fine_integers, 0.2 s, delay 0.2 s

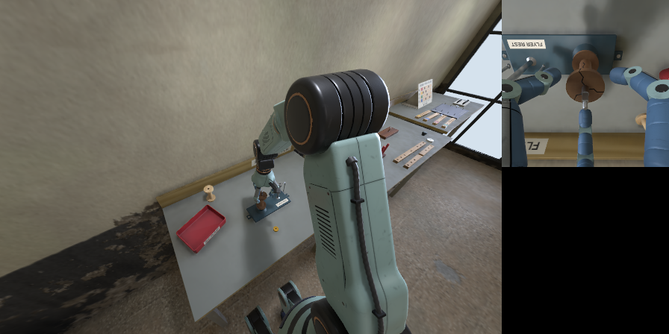R 418 -122 136, 1 0 -100, 49 87 0, 64, tips 0 -40 147, 35 20 147, -35 20 147. Base. Head -32 43. Camera 47 166 735, 62 -39 -68, -53 -85 0
41810,-12166,13575,7911,30312,-12,6404,0,-3989,14692,3475,2001,14672,-3463,2017,14680,0,0,0,-5544,7498

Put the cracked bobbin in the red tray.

41773,-12236,12846,7906,30295,5,6320,0,-3794,14691,3329,1905,14669,-3316,1924,14677,7,1,0,-5527,7503
